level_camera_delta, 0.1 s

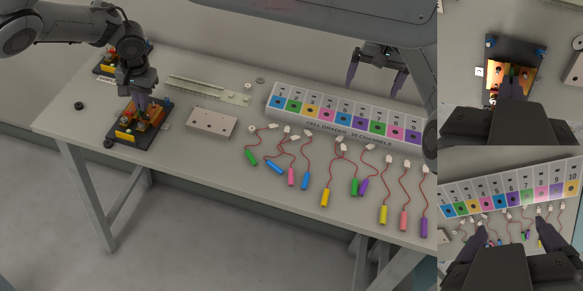R 374 634 719, 0 100 0, 94 0 -33, 94. L -188 765 775, 0 100 3, 94 1 -33, 5. Base. Camera 819, 2 77 64, 100 -2 0

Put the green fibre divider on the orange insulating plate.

R500500499 L500502498503501499495 B500500500
